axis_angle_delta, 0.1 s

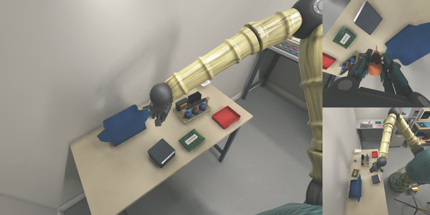R 697 -83 336, 34 -11 -93, 86 45 26, 31. Base. Camera 290 169 970, 53 -35 -77, -63 -77 -9

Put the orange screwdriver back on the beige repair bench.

position: -1.2 4.5 -0.5; rotation: 0.35 -0.28 -0.89 17.9; gripper: 2.3
base: 0.0 0.0 0.0
